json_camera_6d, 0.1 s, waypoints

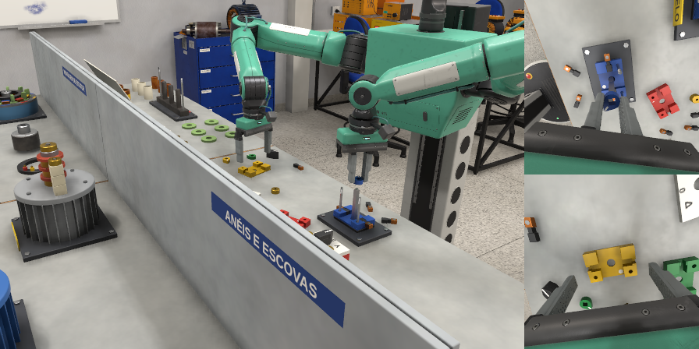R -26 -66 1538, -1 92 40, -70 28 -65, 110. L 233 6 1186, -1 92 40, -98 7 -20, 23. Base. Camera 622, 1 -91 -40
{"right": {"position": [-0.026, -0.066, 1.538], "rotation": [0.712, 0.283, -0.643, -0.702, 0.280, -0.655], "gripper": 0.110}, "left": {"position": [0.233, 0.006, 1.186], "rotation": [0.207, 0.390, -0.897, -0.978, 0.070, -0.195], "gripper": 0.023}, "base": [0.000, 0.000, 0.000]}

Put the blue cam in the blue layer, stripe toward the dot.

{"right": {"position": [-0.026, -0.066, 1.539], "rotation": [0.712, 0.282, -0.643, -0.702, 0.280, -0.655], "gripper": 0.110}, "left": {"position": [0.232, 0.010, 1.188], "rotation": [0.193, 0.394, -0.899, -0.981, 0.071, -0.179], "gripper": 0.013}, "base": [0.000, 0.000, 0.000]}
